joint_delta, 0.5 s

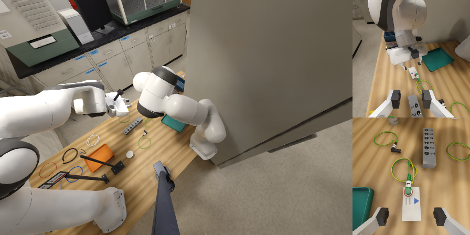R joints -111 -46 118 131 83 87 18, 483 -192 73, -28 65 -71, 92 40 0, 72. L joints 26 6 8 133 92 44 50, 487 -28 250, 1 -86 -51, -100 -2 0, 34. Camera -104 -36 897, 42 -27 -86, -54 -84 0

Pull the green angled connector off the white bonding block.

R484466543489539490484488
